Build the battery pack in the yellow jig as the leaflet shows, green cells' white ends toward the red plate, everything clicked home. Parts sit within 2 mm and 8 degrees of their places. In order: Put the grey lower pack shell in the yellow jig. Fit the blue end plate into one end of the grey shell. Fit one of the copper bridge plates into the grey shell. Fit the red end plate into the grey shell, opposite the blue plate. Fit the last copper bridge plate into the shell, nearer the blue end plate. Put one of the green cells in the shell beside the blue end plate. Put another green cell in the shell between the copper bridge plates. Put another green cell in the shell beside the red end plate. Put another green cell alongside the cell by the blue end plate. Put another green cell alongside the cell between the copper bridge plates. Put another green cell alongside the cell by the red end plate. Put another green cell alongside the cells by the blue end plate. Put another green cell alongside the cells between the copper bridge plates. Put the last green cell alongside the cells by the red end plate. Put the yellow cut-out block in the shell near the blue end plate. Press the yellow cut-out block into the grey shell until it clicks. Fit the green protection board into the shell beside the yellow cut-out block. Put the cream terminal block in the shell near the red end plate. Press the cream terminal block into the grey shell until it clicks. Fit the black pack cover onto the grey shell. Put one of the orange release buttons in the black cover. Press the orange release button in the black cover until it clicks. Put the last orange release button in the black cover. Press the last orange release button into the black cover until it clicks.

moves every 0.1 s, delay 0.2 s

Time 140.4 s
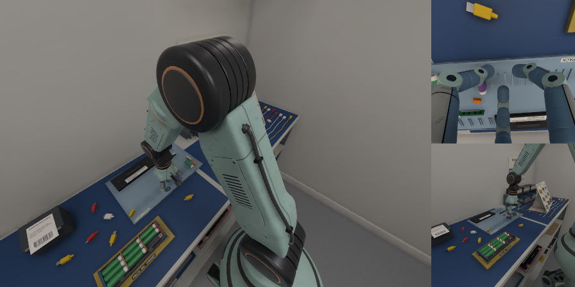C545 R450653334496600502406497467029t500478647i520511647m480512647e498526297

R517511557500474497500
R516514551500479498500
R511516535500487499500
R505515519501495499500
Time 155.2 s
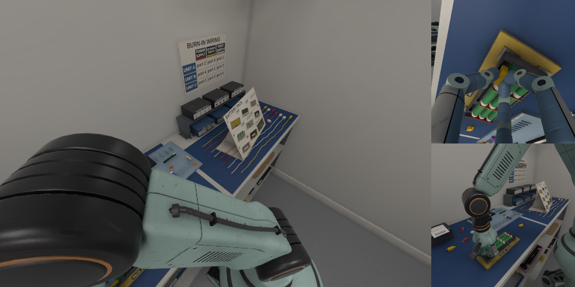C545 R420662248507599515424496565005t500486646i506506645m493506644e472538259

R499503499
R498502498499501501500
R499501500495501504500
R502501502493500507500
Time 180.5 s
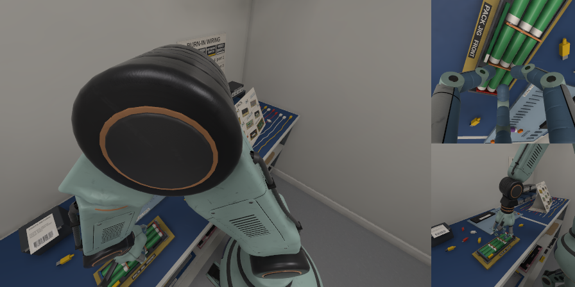C545 R435655276486598513434481573024t500480647i517510646m483510646e493523274

R516497565496525500500
R516498564497525499500
R516500564497525499500
R516500565497525499500
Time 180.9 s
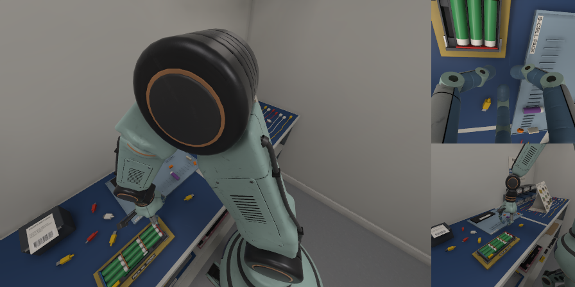C545 R442653304490599508465489593024t500480647i517510646m483510646e498522284

R516501565497525499500
R516501564497525498500
R516502565497526498500
R516503565498526498500
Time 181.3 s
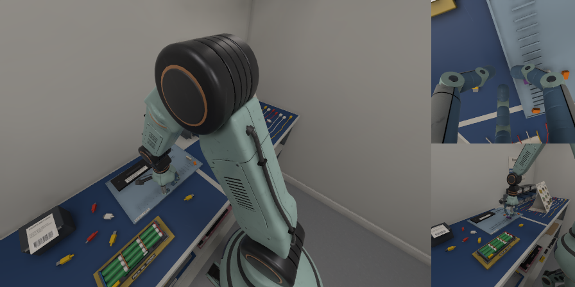C545 R448653331493600505501495600024t500480647i517510646m483510646e498525295

R516505564498525498500
R516507562498524498500
R515509558499520498500
R513511552499516498500
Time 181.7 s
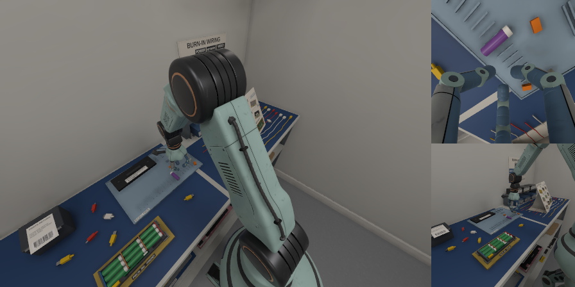C545 R455654359497600501539500592024t500480647i517510646m483510646e497533309

R508513535500509498500
R504513519501503499500
R502508507
hold
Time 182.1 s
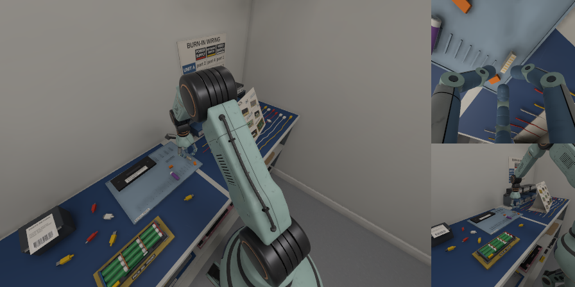C545 R460658381500600499559501580024t500480647i517510646m483510646e496543323

hold
hold
hold
hold
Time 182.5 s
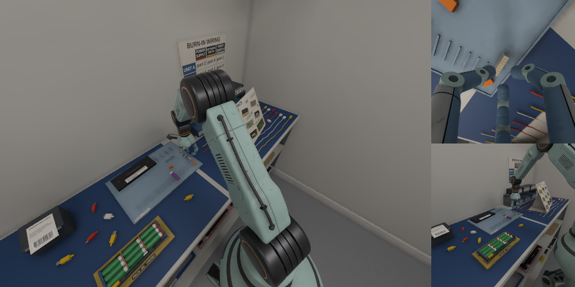C545 R461660383500600500560500580024t500480647i517510646m483510646e495545325

hold
R499500500
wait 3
R500507499
R500514499
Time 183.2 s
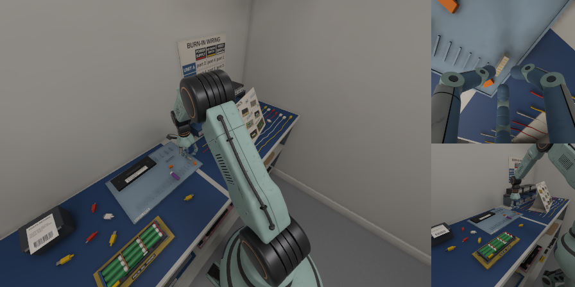C545 R460660383500600500560500580024t500480647i517510646m483510646e495545325

R500516500
R499514500
R500510500
hold
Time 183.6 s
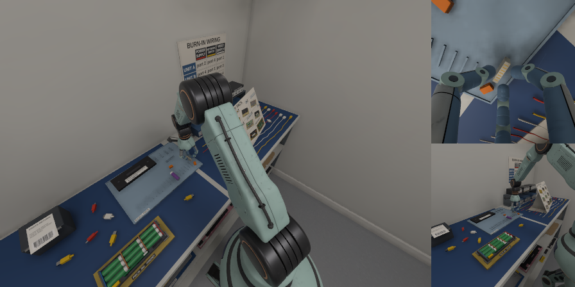C545 R460666383500600500560500580024t500480647i517510646m483510646e494547326

hold
Rt500506500i496498500m504497500
hold
Rt500506500i496498500m504497500
Rt500506500i496497500m504498500
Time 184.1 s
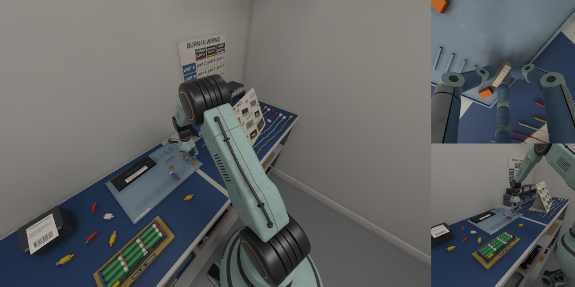C545 R460667383500600500560500580022t500481647i517510646m484510647e494548327

Rt500500499i496497500m501500500
Ri496497500
Rt500500499i495496499
Rt500505498i497498498m504497498
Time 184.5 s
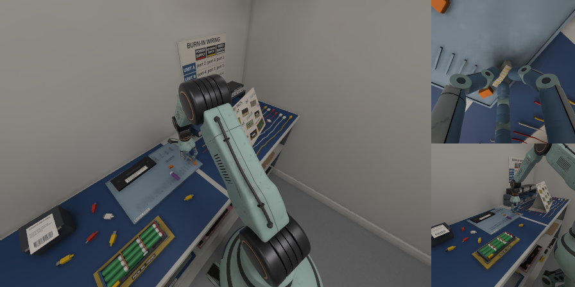C545 R460667383500600500560500580014t500486648i513508647m487508647e494548327

Rt500511496i492495495m510493495
Rt500515493i487492491m515490491
Rt500514493i487490491m514490491
Rt500514493i491490493m509491493
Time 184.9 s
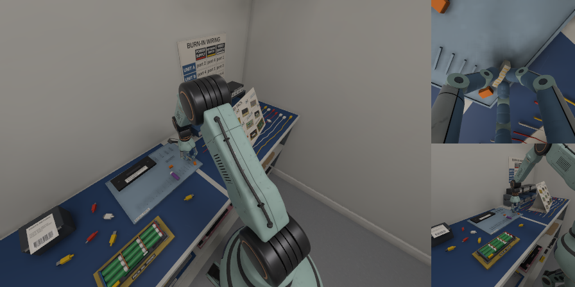C545 R460667383500600500560500580009t500486647i509507646m490507646e494548327

Ri492489493m508491494
hold
hold
hold
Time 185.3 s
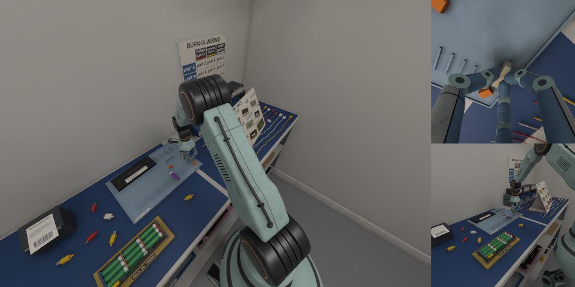C545 R460667383500600500560500580005t500487646i506506645m493506644e494548327

R500493500i493488493m507490494
R500485500
R499480497
R498478492500499500500
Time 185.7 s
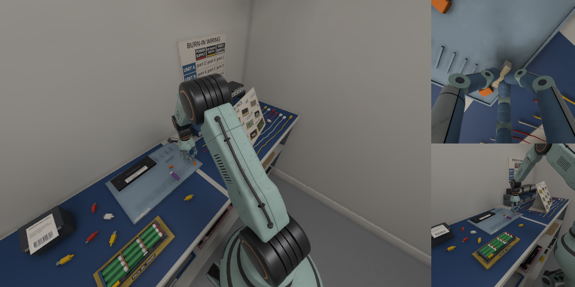C545 R460665383500600500560500580005t500487647i506506645m493506644e494547326

R496480476500494500500i494488494m506489495
R494484459500488499500
R491488445500480498500
R489493438500473498500
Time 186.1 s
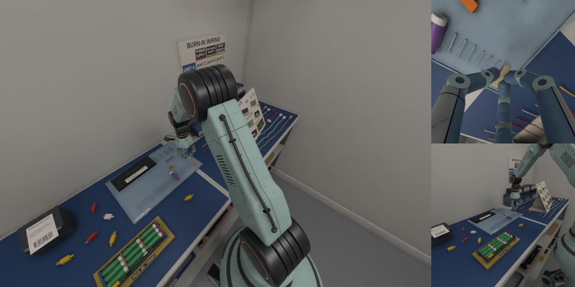C545 R459657375500600500554499584005t500486647i507506645m493506645e496541320

R489496436499471498500t500515492i495488494m505489494
R490497435499471498500
R490498435499471498500
R489499435498470497500t500514493i488492492m511492492
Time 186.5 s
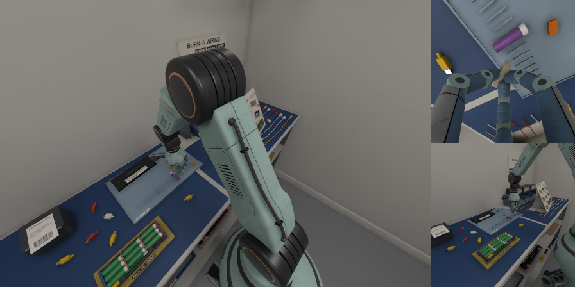C545 R455654348503600502518498598005t500486647i507506645m493506645e497531306

R489500435498470497500
R489501435498471498500
R489501435498471498500
R489502434498471497500
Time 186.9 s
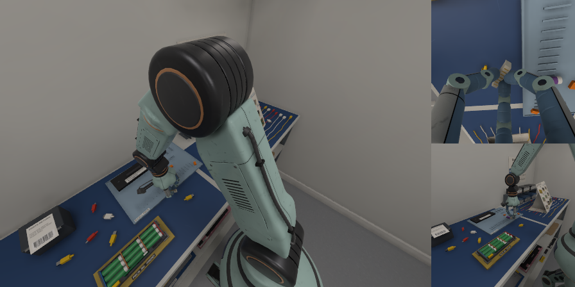C545 R451653320506600503473498596005t500486647i506506644m494506644e497525292

R489504435498471497500
R490506437497473498500
R492509447497481498500
R494512460498490499500
